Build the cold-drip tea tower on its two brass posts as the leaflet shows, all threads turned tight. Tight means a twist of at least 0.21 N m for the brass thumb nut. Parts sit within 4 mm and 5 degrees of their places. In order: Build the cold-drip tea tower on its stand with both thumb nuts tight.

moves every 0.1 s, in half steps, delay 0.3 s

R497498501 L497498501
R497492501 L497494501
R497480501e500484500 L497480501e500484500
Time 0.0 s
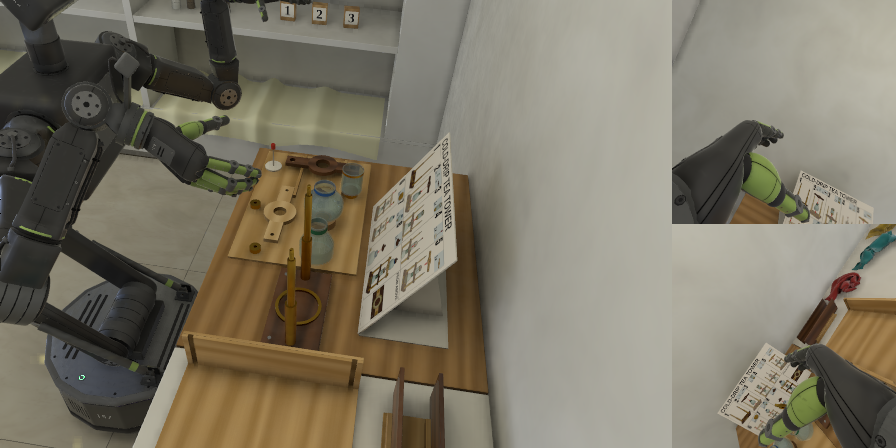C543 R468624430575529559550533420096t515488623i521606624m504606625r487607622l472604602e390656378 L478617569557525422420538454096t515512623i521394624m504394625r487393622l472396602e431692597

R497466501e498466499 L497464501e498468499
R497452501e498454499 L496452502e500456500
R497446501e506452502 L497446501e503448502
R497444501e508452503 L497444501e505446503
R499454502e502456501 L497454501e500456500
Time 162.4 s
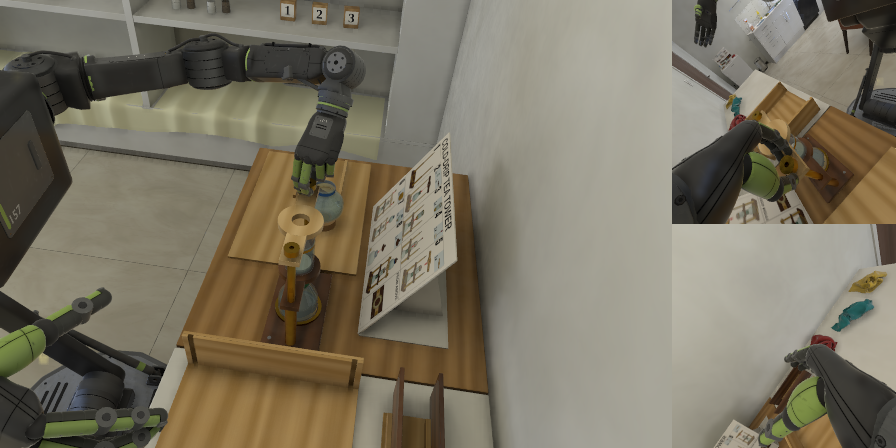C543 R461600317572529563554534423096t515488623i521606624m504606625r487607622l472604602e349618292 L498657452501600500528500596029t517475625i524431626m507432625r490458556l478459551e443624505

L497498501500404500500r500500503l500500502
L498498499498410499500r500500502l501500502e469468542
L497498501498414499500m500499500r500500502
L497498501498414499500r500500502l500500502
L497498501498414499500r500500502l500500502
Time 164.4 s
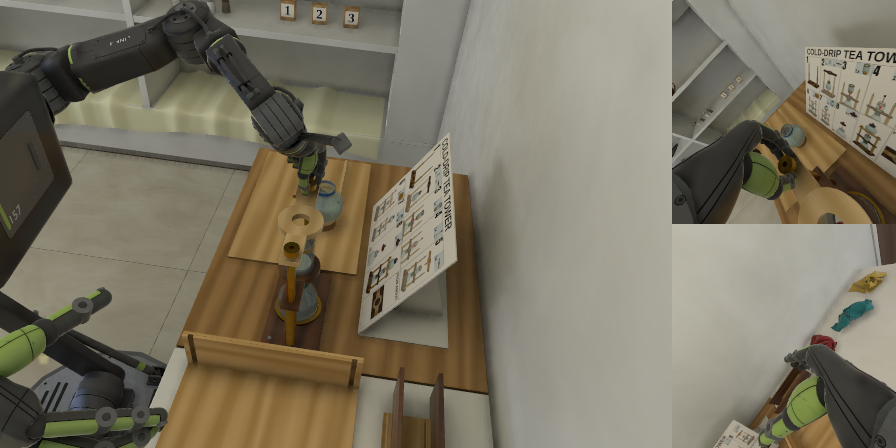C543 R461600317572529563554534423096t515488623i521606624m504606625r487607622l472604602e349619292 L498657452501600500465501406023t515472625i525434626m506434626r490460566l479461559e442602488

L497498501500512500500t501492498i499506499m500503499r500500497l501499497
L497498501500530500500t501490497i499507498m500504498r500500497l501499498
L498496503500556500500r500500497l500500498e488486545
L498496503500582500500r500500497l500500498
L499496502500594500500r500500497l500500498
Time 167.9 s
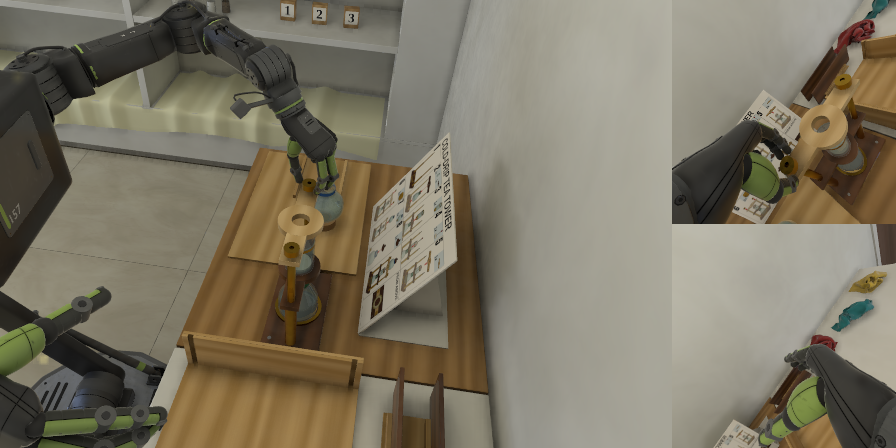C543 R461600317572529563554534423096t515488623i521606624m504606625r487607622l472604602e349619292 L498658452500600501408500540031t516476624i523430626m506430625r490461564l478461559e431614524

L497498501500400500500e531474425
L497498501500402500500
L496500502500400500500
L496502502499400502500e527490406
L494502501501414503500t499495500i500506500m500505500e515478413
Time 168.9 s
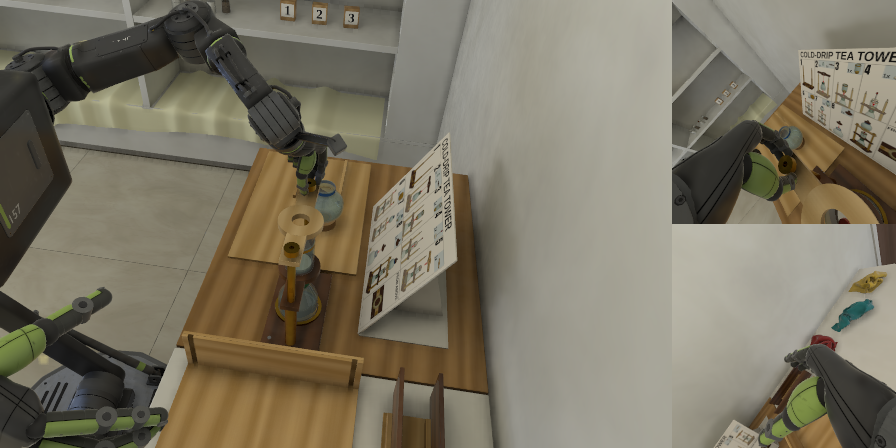C543 R461600317572529563554534423096t515488623i521606624m504606625r487607622l472604602e349618292 L498657452501600501463501407023t515472625i524435626m506434626r490460566l478461559e442603489

Lt501488496i499509498m500508497r500500497l501500497
L497498501500508500500t502484495i498510497m499509497
L497496501500522500500r500500497e494490513
L496496502500544500500t501486496r500500497l501500498
L498496503500572500500l500500498
L499496502498592499500r500500497l500500498e476492579
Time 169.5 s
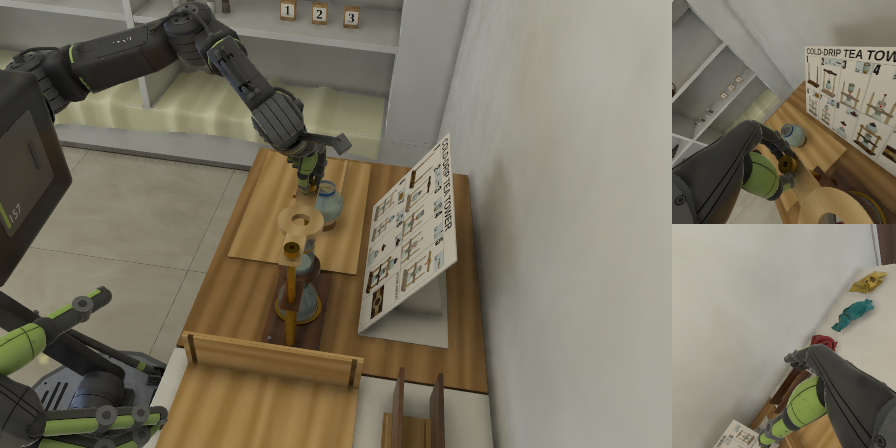C543 R461600317572529563554534423096t515488623i521606624m504606625r487607622l472604602e349618292 L498658452500600501461501408019t515470624i524436626m506435625r491460563l479461557e442602490

L498496503498598499500r500500497l500500498
L498494503500598500500t500488497i499508498m501506498l500499498
L499494502500598500500t499486496m501507498r499499498l500499498e471520579
L499494502498596499500m500507497
L498494503498594499500t500485495l500499499
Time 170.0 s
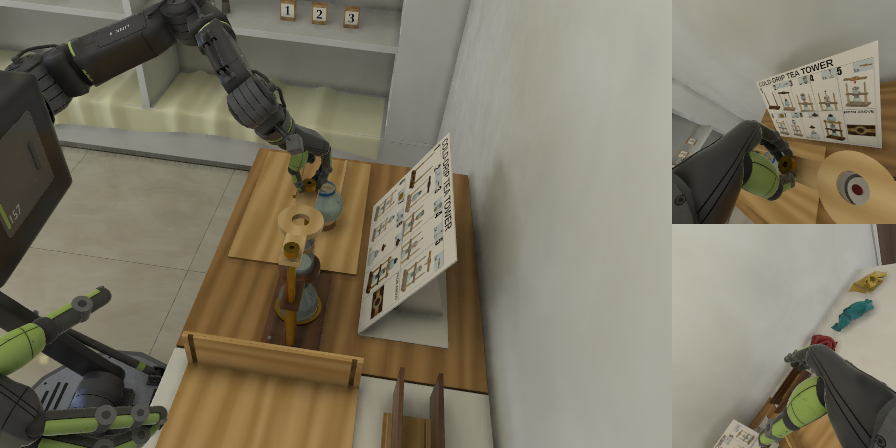C543 R461600317572529563554534423096t515488623i521606624m504606625r487607622l472604602e349619292 L498658452500600501408500460019t516470624i524437625m505435625r491460559l479461553e436602511

L498494503500592500500r500499499
L500494504500586500500e489528529
L501494503498582499500
L501494503498584499500i499508497r500498499l500499499e511550502
L501494503498584499500e528570482
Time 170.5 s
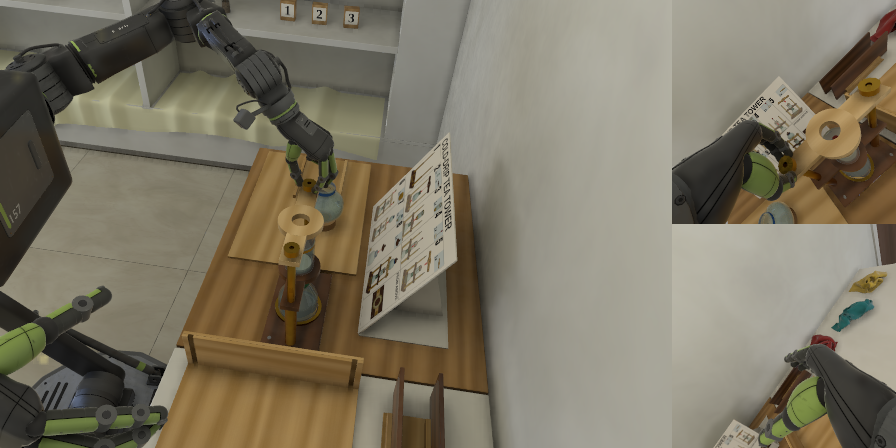C543 R461600317572529563554534423096t515488623i521606624m504606625r487607622l472604602e349618292 L498658452499600501411499546019t515470624i524437626m506435625r490459557l478459552e430610525

L501496503500588500500
L500496504499594502500
L499496502499598502500t498485496
L499498502501598503500t497486496
L497496501499582502500t499493498i499504499m500503499e538486403
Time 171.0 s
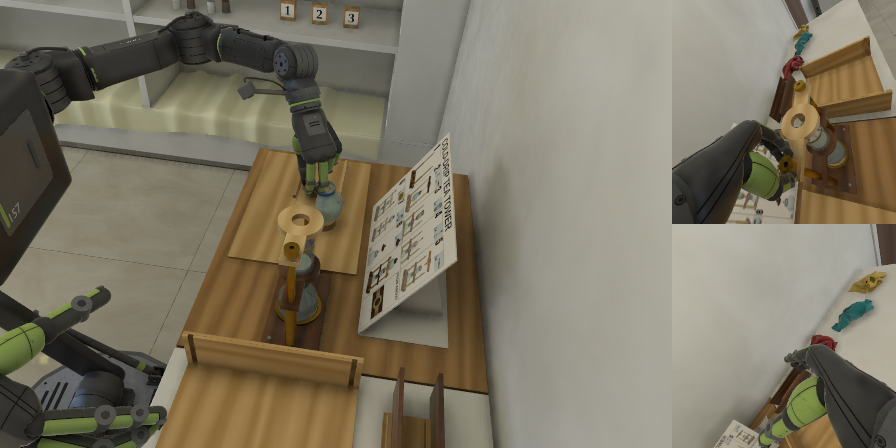C543 R461600317572529563554534423096t515488623i521606624m504606625r487607622l472604602e349618292 L498658452501600501473499596019t517470624i525437625m506436625r490457556l478458551e437624518

L497496501499558502500t500501500i500499500m500499500
L497496501502524501500t500502500i500497500m500498500
L496496502502488501500t499504500i500496500m500496500
L495498504502452501500t499503500m500496500
L495498504500422500500i500497500e471502586
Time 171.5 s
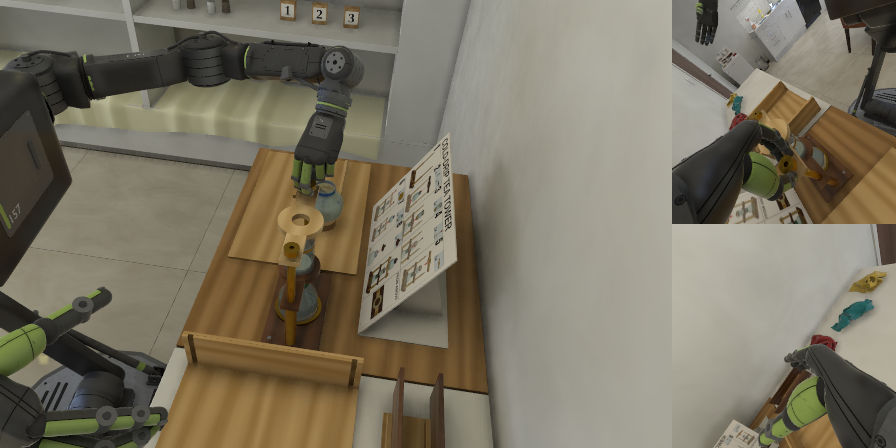C543 R461600317572529563554534423096t515488623i521606624m504606625r487607622l472604602e349619292 L498658452501600500542500591022t517472624i525435626m506435625r490457556l478458551e444622499

L495496504500406500500t499501500r500501502l500501501
L496496502499402502500t499501500i499498500r500502506l501502505
L497498501497406501500i499499500r500502505l500502504e465478556
L498498499498410499500t499501500m501499500r500503504l501502505
L497498501498414499500r500502503l501501504
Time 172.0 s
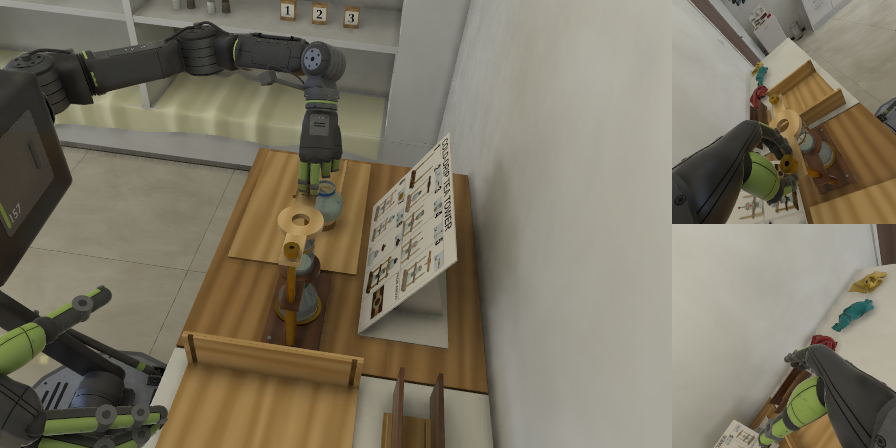C543 R461600317572529563554534423096t515488623i521606624m504606625r487607622l472604602e349618292 L498657452500600502483498598030t516475624i525431625m506431625r490458557l478459551e436622520

L496498500498414499500r500501503l501500504
L497498501498414499500l500500502e495458492
L497498501498412499500r500499501l500500501
L497498501499408502500r500499501
L500498500499404502500r500499501
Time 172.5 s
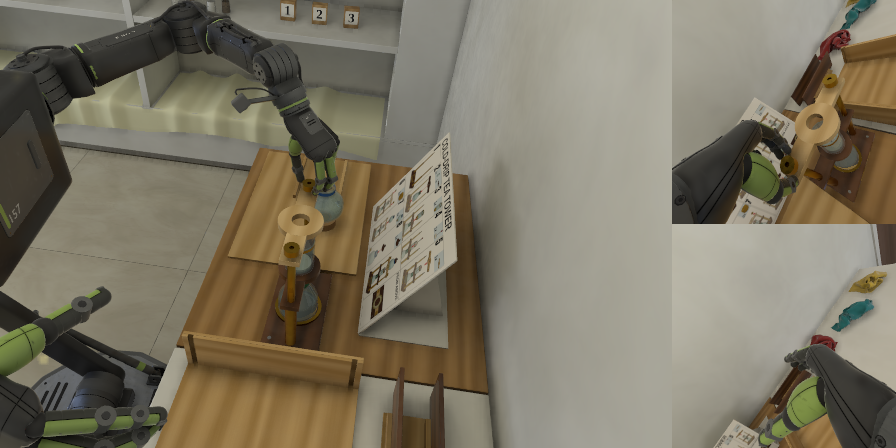C543 R461600317572529563554534423096t515488623i521606624m504606625r487607622l472604602e349618292 L498658452500600501415500553031t515476624i524430625m507430625r490461564l479461559e431613525

L500498500500402500500r500500501e530468427
L499498502500400500500r500500501
L496498502500400500500
L496500502499400502500
L496500502501404503500t500496500i500505500m500505500e524496406
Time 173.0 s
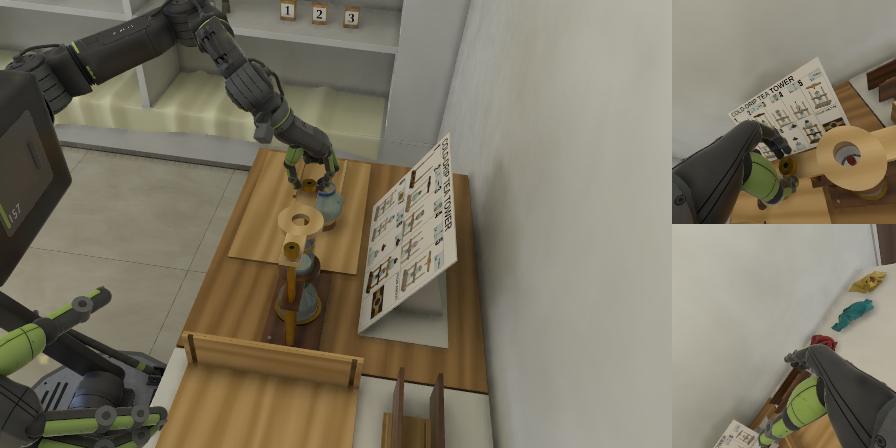C543 R461600317572529563554534423096t515488623i521606624m504606625r487607622l472604602e349619292 L498657452501600500405501468032t515476624i524430625m507430625r490460565l479461559e437605509

L494502501501426503500e514484419
L496498500502450501500t500496500i500505500m500505500e503482443
L496498502500474500500t500496500i500505500
L496498502t500496500i500506500m499500500
Lt500501500i500502499m500502499
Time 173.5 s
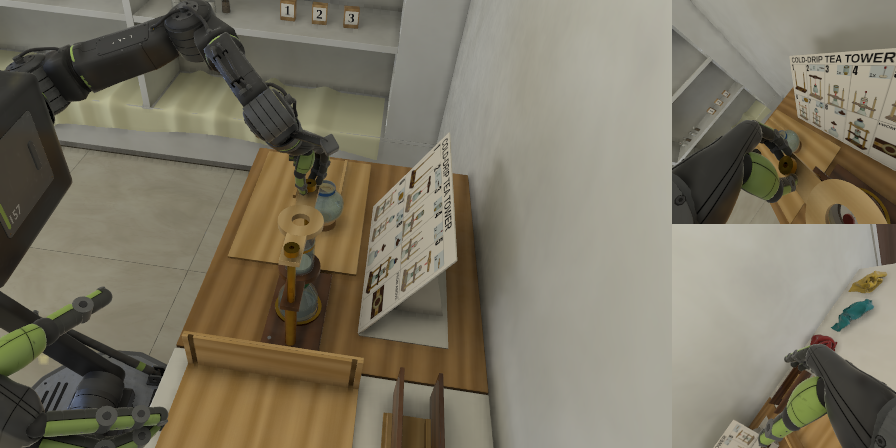C543 R461600317572529563554534423096t515488623i521606624m504606625r487607622l472604602e349618292 L498658452501600501459501409024t515473624i524434625m507434625r490460566l479461559e442602489

Lt500495498i499503498m500504498r500500499
Lt500488497i498505498m500507498r500500497l500500498
L497498501500514500500t500489497m500506498l501500497
L496498502500532500500i499506498r500500497
L496498502500558500500i499507498r500500497l501499497
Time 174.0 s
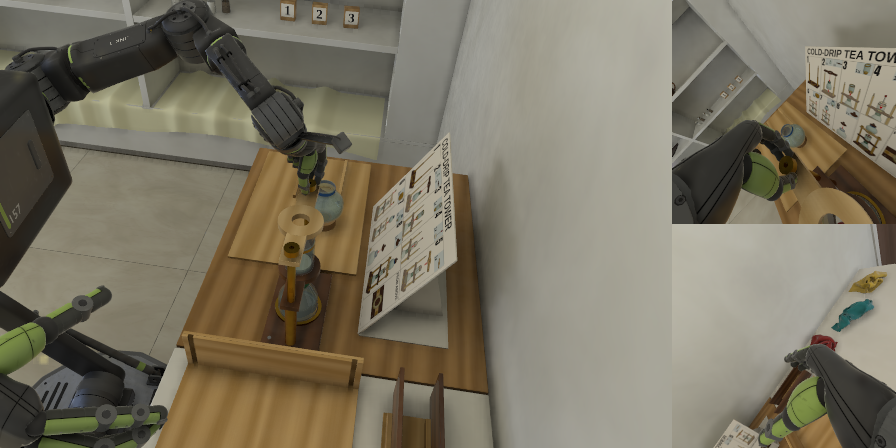C543 R461600317572529563554534423096t515488623i521606624m504606625r487607622l472604602e349618292 L498657452501600501465501406021t516471624i524437625m507434625r490460565l479461559e442602488

L498496503500584500500r500500497e479488570
L498496503500596500500t500489497i499507498m499507498r500500497l500500498
L498496503500598500500t500487496i499508498r500500497l500500498
L499496502500598500500t500486496l500500498e471516583
L499496502498598499500m500507497r499499498l500499498
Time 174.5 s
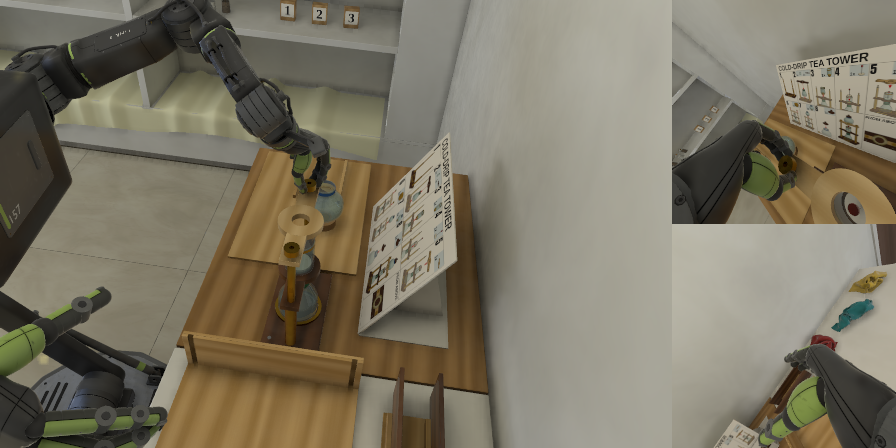C543 R461600317572529563554534423096t515488623i521606624m504606625r487607622l472604602e349618292 L498658452500600501430501429020t516470624i524437625m507435625r491460561l479460555e439600499

L498494503498596499500t499486496
L500496504498594499500e478532553
L501496503500590500500r500499499l500499499
L500494504500584500500
L501494503498582499500
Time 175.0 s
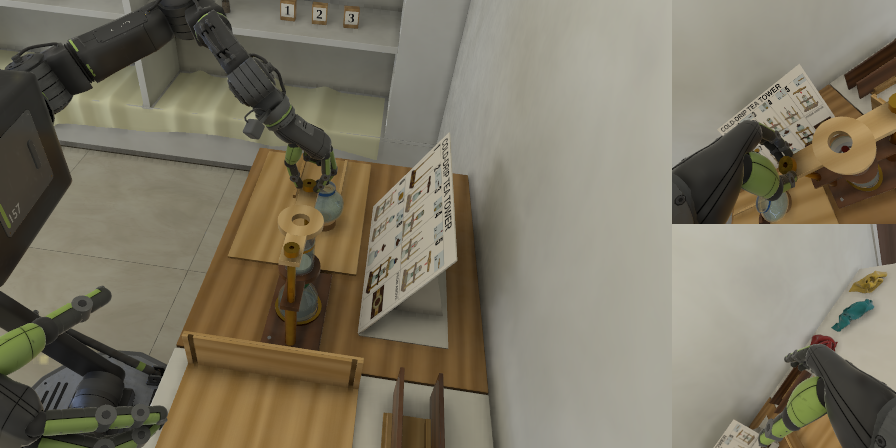C543 R461600317572529563554534423096t515488623i521606624m504606625r487607622l472604602e349618292 L498658452500600501403500522019t516470624i524437625m506436625r490459557l479459552e431607522

L501496503497584501500r500498499e518564495
L501496506499586502500e532570473
L501496506499592502500
L501496503500596500500
L501498503500598500500
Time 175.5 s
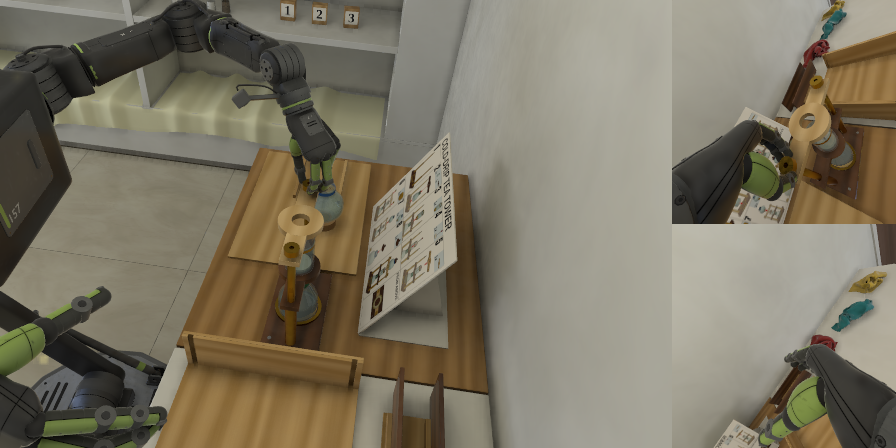C543 R461600317572529563554534423096t515488623i521606624m504606625r487607622l472604602e349618292 L498658452500600501449499586019t516471624i524438625m506436625r490458556l478458551e434621523

L499498502499592502500t498490497i499505498m500504498
L499498502499570502500t499497500i500502500m500501500
L499498502499542502500t500501500i500499500m500499500
L497498501502506501500t500503500i500497500m500497500
L496498502502472501500t499505500i500496500m500495500e490498534
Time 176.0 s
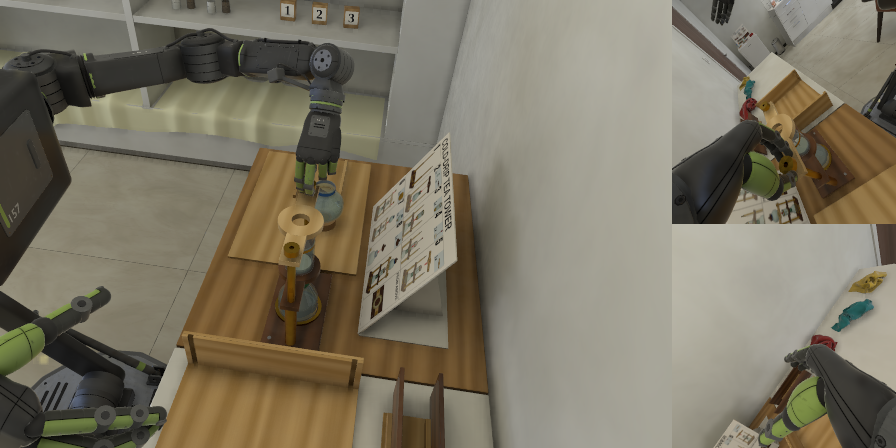C543 R461600317572529563554534423096t515488623i521606624m504606625r487607622l472604602e349618292 L498658452501600500532499595020t517471624i524437625m506436625r490457556l478458551e444624502

L497496505500436500500m500497500
L497496505500412500500t499502500i500497500m500498500r500501502l500501501
L496496502499402502500t499500500r500502504l500501503e458492585
L497496501497402501500t499500500r500501503l500501503
L497496501498406499500t499500500r500501506l501501506
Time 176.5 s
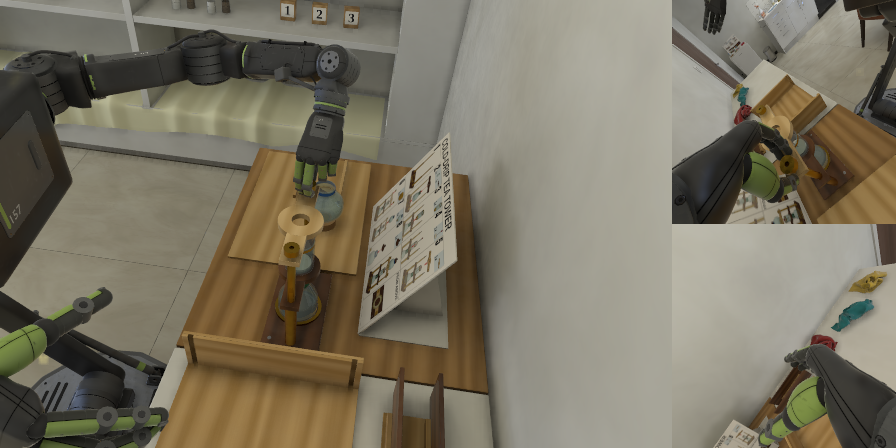C543 R461600317572529563554534423096t515488623i521606624m504606625r487607622l472604602e349618292 L498658452501600501511499599030t517476625i524432626m506431625r490457556l478458551e439624514

L497498498498414499500t499500500i499499500
L498498499498414499500r500501504l501501504
L499498502500414500500r500500502l500500502e494462498
L497498501500412500500r500500502l500500501
L497498501498406499500
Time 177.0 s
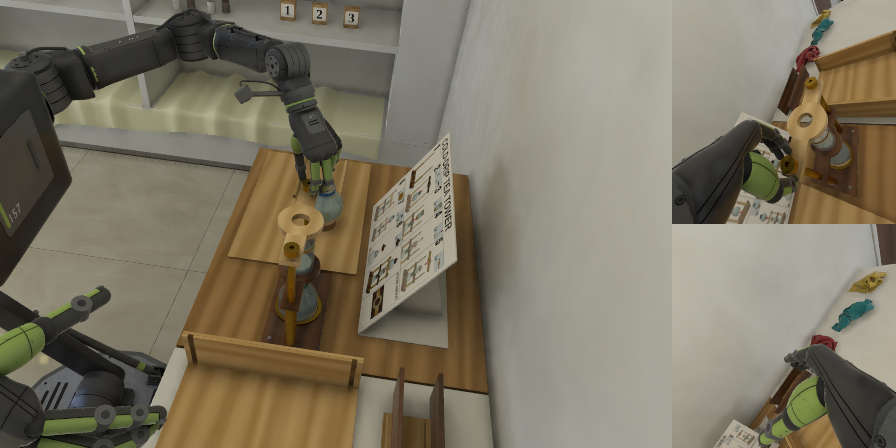C543 R461600317572529563554534423096t515488623i521606624m504606625r487607622l472604602e349618292 L498657452500600501437499577031t516476624i524430626m506430625r490459563l479460557e432619525

L499498502498402499500e522466450
L499498502499402502500
L497498501499402502500
L497500501500400500500e533482414
L497500501502400501500
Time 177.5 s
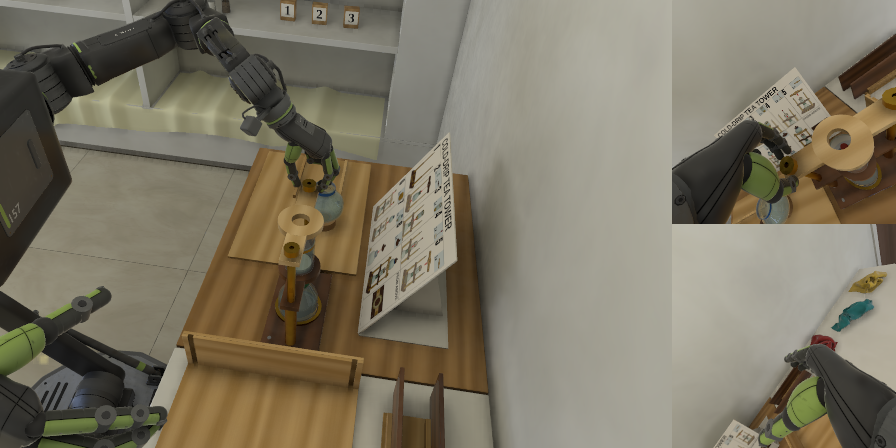C543 R461600317572529563554534423096t515488623i521606624m504606625r487607622l472604602e349618292 L498658452500600500400500502031t515476624i523430626m506430625r490460566l479461559e434610519

L496500502501400503500e525490405
L494502501501414503500t500495500i500506500m500505500e513478413
L494498501500440500500e506478435
L496496502500466500500t500495500i500506500m500505500
Lt500495500m501500500
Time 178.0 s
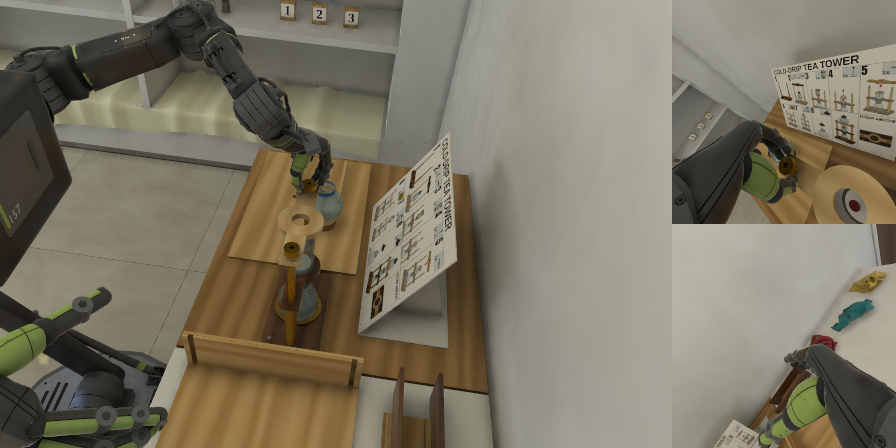C543 R461600317572529563554534423096t515488623i521606624m504606625r487607622l472604602e349619292 L498658452500600500446500416031t515476624i523430626m506431625r490460566l479461559e442604493

Lt500499499m500501499
Lt500493498i500504499m500504499r500500499l500500499
L497498501500500500500t501487496i499507498m499507498r500500497l500500497
L497498501500508500500l501500497
L496498502500522500500t501487496i499508497m500507497r500500497e493488515
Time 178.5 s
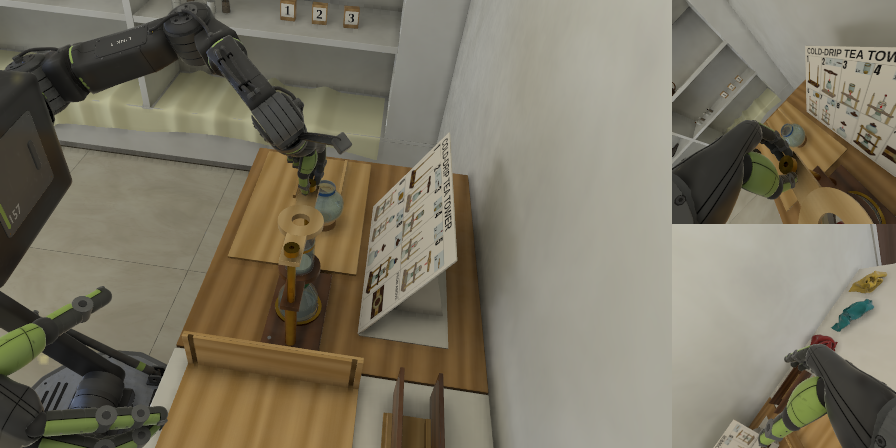C543 R461600317572529563554534423096t515488623i521606624m504606625r487607622l472604602e349618292 L498657452500600501465501406022t516471624i524436626m506434625r490460565l479461559e442603489

L498496503500546500500r500500497l501499498
L498496503500576500500t500487496l500500498
L499496502498592499500t500486496r500500497l500500498
L499496502498598499500m499507498l500500498e472500584
L499494502500598500500t500485496r500499497l500499498
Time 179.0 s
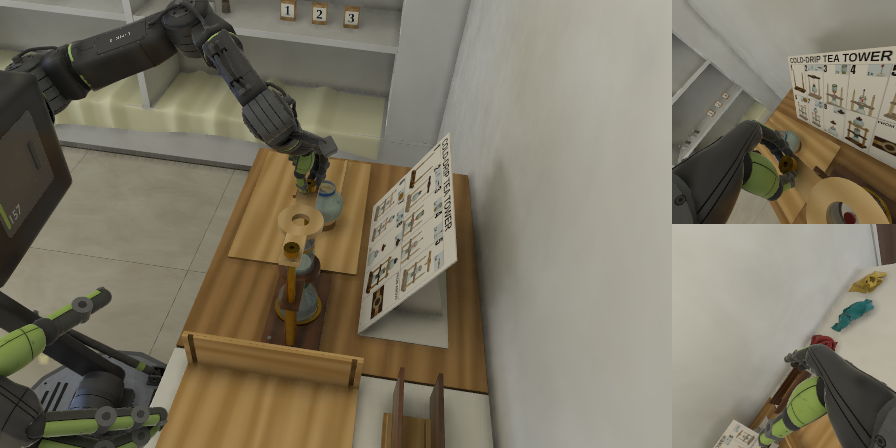C543 R461600317572529563554534423096t515488623i521606624m504606625r487607622l472604602e349619292 L498658452500600501435501424019t516470624i524437625m507435625r490460561l479460555e440601497

L499494502500598500500i498508498l500499498
L498496503498596499500m500507497e471528572
L500496504498596499500t501484495r499499499l500499499
L500494504500592500500
L500494504500586500500
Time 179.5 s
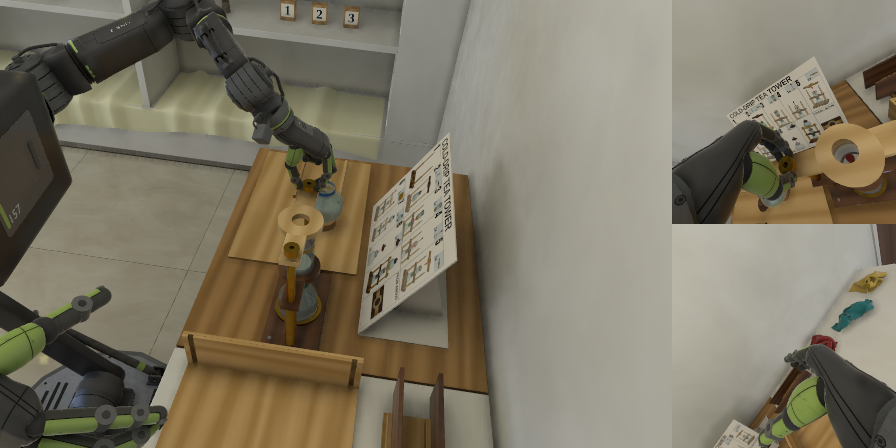C543 R461600317572529563554534423096t515488623i521606624m504606625r487607622l472604602e349619292 L498658452499600501400499498019t516470624i524437625m505436625r491459557l479459552e434604515

L501496503498582499500r500499499
L501494503498582499500e512550500
L501494503500584500500e527564479
L501496503499590502500
L501496503499594502500t498484495
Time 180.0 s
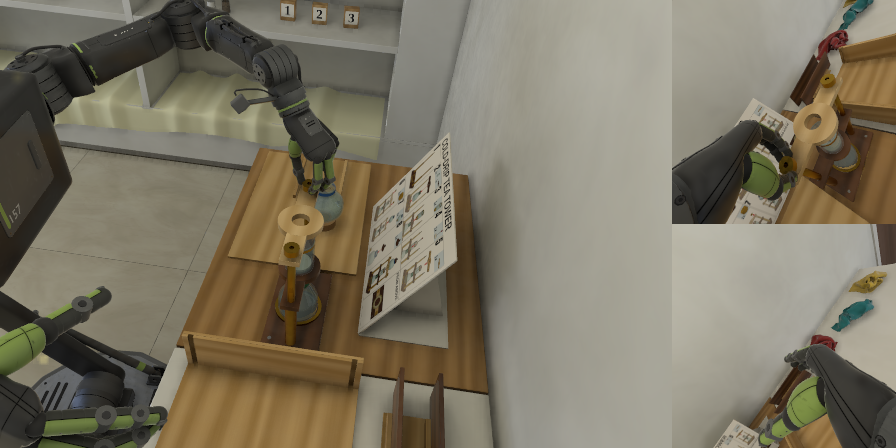C543 R461600317572529563554534423096t515488623i521606624m504606625r487607622l472604602e349619292 L498658452501600501437499578019t517470624i524437625m506436625r490458556l478458551e431616525

L499498502499598502500
L499498502499598502500t497486496i499508498m500505498e547496400
L497498501499582502500t499494498i500503499m500502499
L497498501501554503500t500501500i500499500m500499500
L497498501501520503500t500503500i500497500m500498500
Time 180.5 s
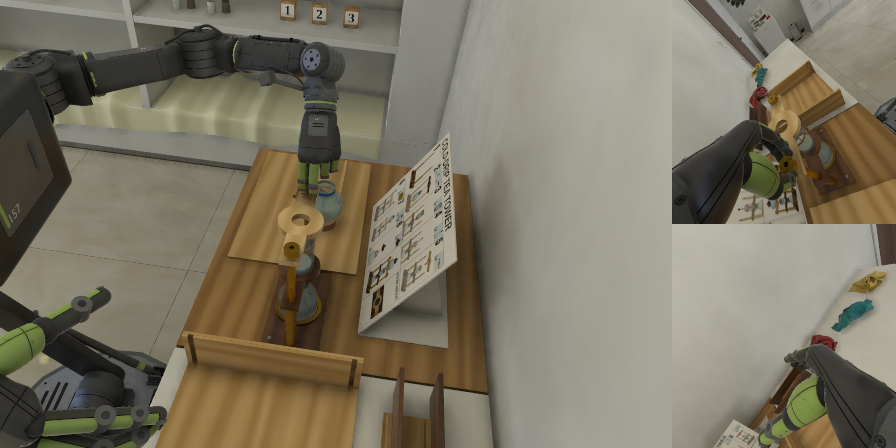C543 R461600317572529563554534423096t515488623i521606624m504606625r487607622l472604602e349619292 L498658452501600501521499598019t517470624i524437626m506436625r490458556l478458551e442624508

L497496501502486501500t500504500i499496500m500496500
L496498502502450501500t499503500i499496500e480498561
L495498504500420500500i500496500r500500501
L495496504498404499500t498501500i500498500m500499500r500502503l500502504
L496496502497402501500t498501500m500499500r500502506l500501503
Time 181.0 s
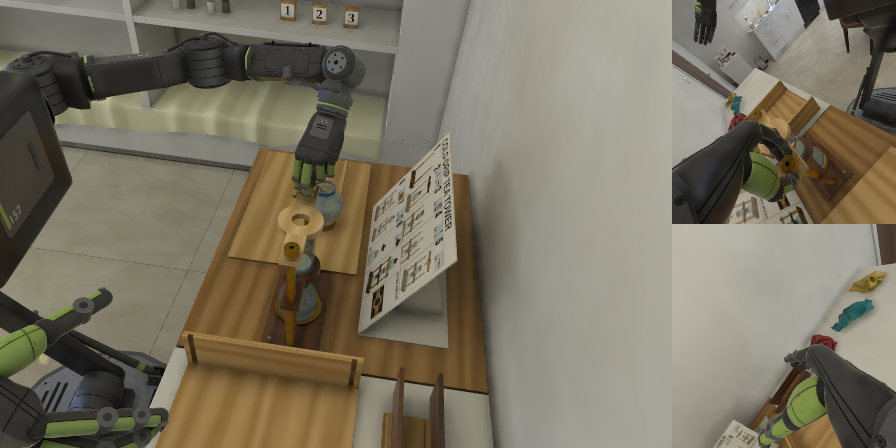C543 R461600317572529563554534423096t515488623i521606624m504606625r487607622l472604602e349619292 L499657452501600501532499595027t518474624i524433626m506433625r490458556l478458551e444623501

L496496500497404501500t498501500r500501504l501502504e461472558
L497498498498410499500l501502503
L497498501498414499500r500500502l501502503
L497498501497414501500l500500502
L497498501499414502500r500500502
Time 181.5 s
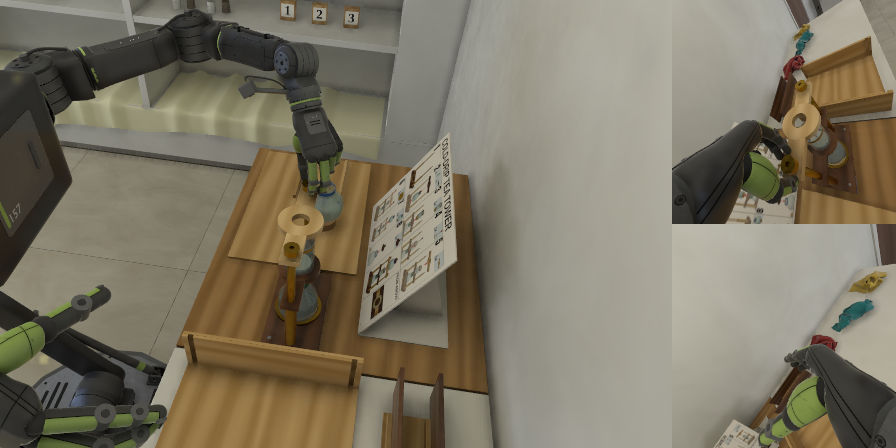C543 R461600317572529563554534423096t515488623i521606624m504606625r487607622l472604602e349618292 L498657452500600501448499586031t516476624i524430626m506431625r490460561l479461556e434620523

L497498501500412500500r500500502l500500501
L499498502498406499500r500500502l500500501e518464457
L499498502498404499500r500500502l500500501
L497498501500402500500
L497500501501402503500e534480417
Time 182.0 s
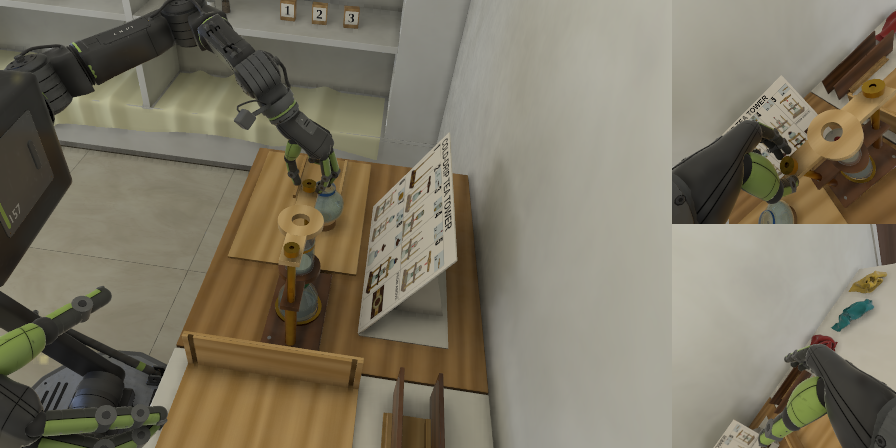C543 R461600317572529563554534423096t515488623i521606624m504606625r487607622l472604602e349619292 L498658452500600500401500511031t516476624i524430626m506431625r490460565l479462559e433609520

L499500502499400502500
L499500502500400500500e529492407
L494502501501404503500t499495500i500506500m500504500e522492405
L494498501501426503500e513488423
L494498501501452503500t500495500i500506500m500504500e504484446
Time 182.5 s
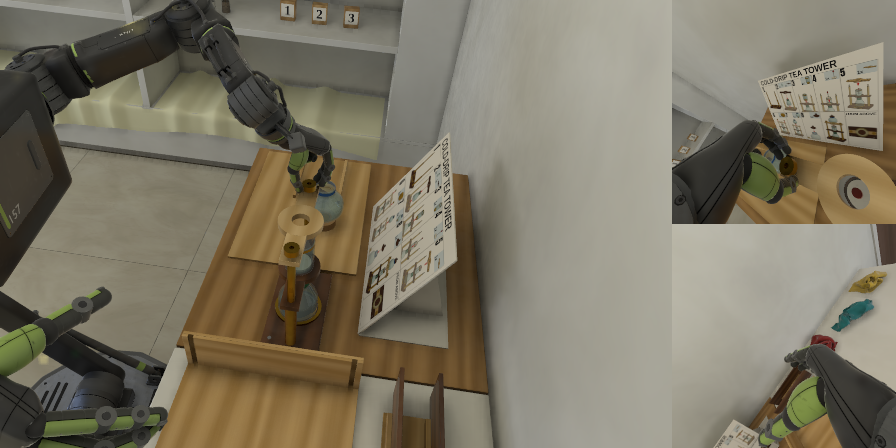C543 R461600317572529563554534423096t515488623i521606624m504606625r487607622l472604602e349618292 L498657452501600500425501434031t516476624i523430626m506431625r490460566l478461559e439605504

L496498502500478500500t500496500i500506500m500505500
L496498502500494500500t500498499i500503499m500501499
Lt501492498i499505498m500503498r500500498l501499499
Lt501486495i499507497m500506497r500500497l501499497
L497498501500502500500t501484496i499508498r500500497
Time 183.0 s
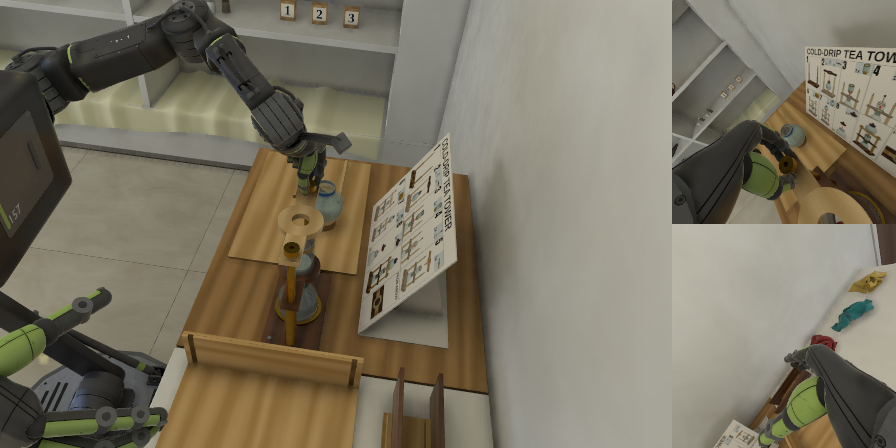C543 R461600317572529563554534423096t515488623i521606624m504606625r487607622l472604602e349618292 L498657452501600501465501406022t515472625i524436626m506435626r490460566l478461559e442602488

L496498502500516500500i498509498m500507498r500500497l501500497
L496496502500534500500t501486496r500500497
L498496503500562500500i498509497r500500497l500500498
L498496503500586500500r500500497l500500498
L498496503500596500500e473496583
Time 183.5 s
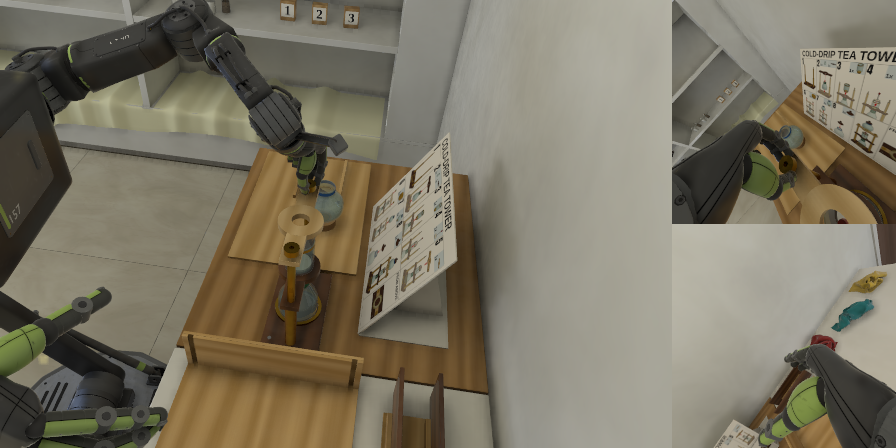C543 R461600317572529563554534423096t515488623i521606624m504606625r487607622l472604602e349618292 L498658452500600501457501410020t515470624i524436626m506435625r490460562l479461556e442601489

L498496503500596500500r500499497l500499498
L499496502498598499500
L499496502498598499500e471524576
L500494504498596499500r499499499l500499499
L501494503500594500500
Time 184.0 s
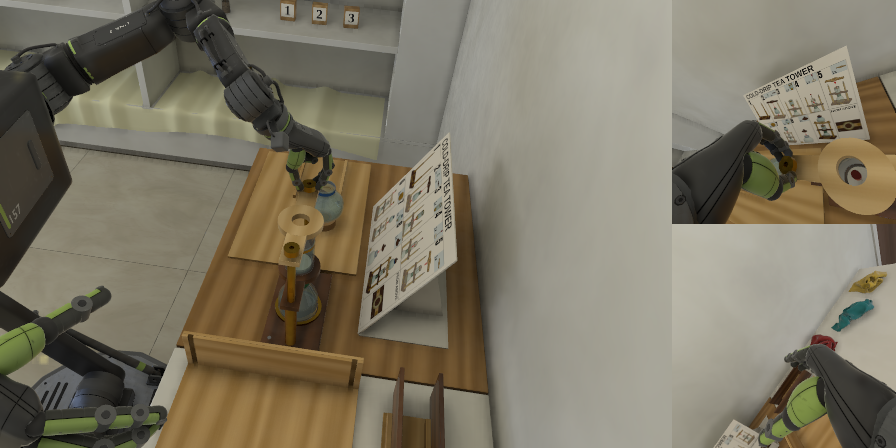C543 R461600317572529563554534423096t515488623i521606624m504606625r487607622l472604602e349619292 L498658452500600501405500470020t515470624i524437625m506435625r490459558l479460552e436601508

L501494503500588500500
L501494503498584499500t500485496r500498499
L501494503498582499500
L501494503498584499500e521558490
L501496503499588502500e530562472
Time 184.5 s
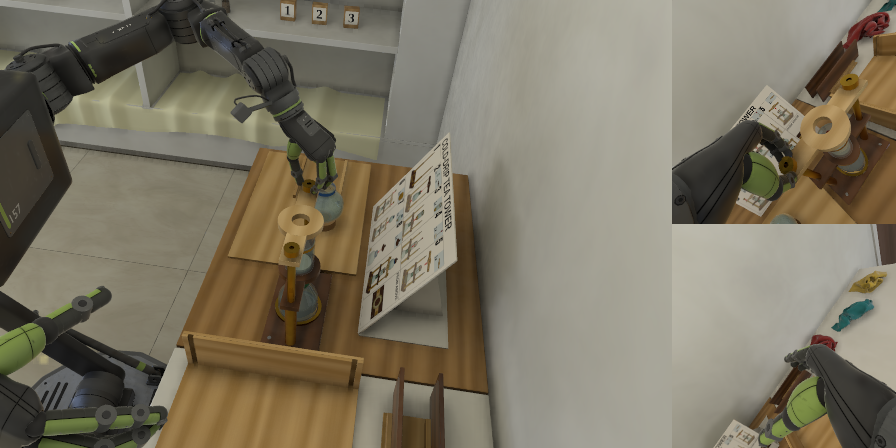C543 R461600317572529563554534423096t515488623i521606624m504606625r487607622l472604602e349619292 L498658452500600502416499555020t516471624i523437625m506436625r490458556l478459551e430610524

L501496503499590502500
L501496503499596502500
L499498502499600502500
L497498501499592502500t498490497i499505498m500503498
L497498501499568502500t499498500i500502500m500501500
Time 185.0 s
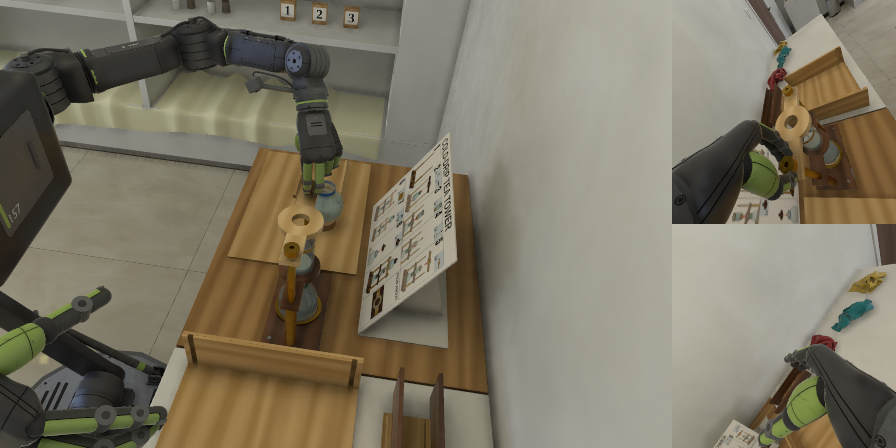C543 R461600317572529563554534423096t515488623i521606624m504606625r487607622l472604602e349618292 L498658452500600501493499600020t517471624i524436625m506436625r490457556l478459551e438624516

L497498501500538500500t500502500i500499500m500499500
L497496501502502501500t500504500i500497500m500497500
L496496502502466501500t499504500i500496500m500495500e490500539
L495498504500430500500m500497500
L495498504500406500500i500497500m500498500r500501502l500501502e459500597
